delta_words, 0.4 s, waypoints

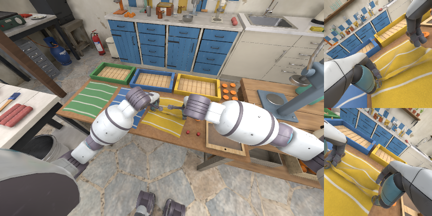R 140 551 354, 0 100 -1, 27 1 96, 42, tips 21 26 153, 30 89 154, 6 90 154. L -48 577 406, 1 100 0, -26 0 -96, 0, tips 22 -51 151, 31 -69 154, 6 -70 151. Base. Head 15 54. Camera 596, 0 81 58, 100 0 0

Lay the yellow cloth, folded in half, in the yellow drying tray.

R left 1 down 4 close 1t500500500i500500500m500500500 L right 1 down 2 tipaway 0t502480492i499515494m500501500 B500500500
